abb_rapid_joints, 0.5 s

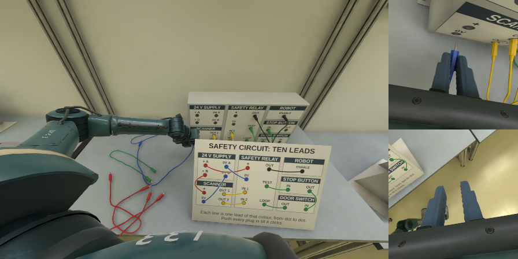R joints 96 102 -67 128 96 -92 27, 337 -417 361, 42 0 -91, 1 -100 1, 22. L joints 66 56 -89 101 43 -51 87, 551 263 84, 57 -5 -82, 32 -90 28, 10. Torso joints 495. Base. Head 26 40. Camera 106 37 582, 69 34 -64, 44 -90 0
T_ROB_R: MoveAbsJ [96.4,101.8,-66.5,128.2,96.1,-91.9,26.6], vmax, fine, tool0;
T_ROB_R: g_MoveTo 22.3;
T_ROB_L: MoveAbsJ [66.2,55.6,-89.4,101.1,42.6,-51.1,86.5], vmax, fine, tool0;
T_ROB_L: g_MoveTo 10.3;
Set_torso [494.5];
Set_base [0.0,0.0,0.0];
Set_head [26.2,40.0];

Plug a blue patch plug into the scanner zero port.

T_ROB_R: MoveAbsJ [96.4,101.8,-66.6,128.2,96.1,-91.8,26.6], vmax, fine, tool0;
T_ROB_L: MoveAbsJ [61.4,49.5,-88.8,94.8,35.7,-50.8,94.6], vmax, fine, tool0;
T_ROB_L: g_MoveTo 0.0;
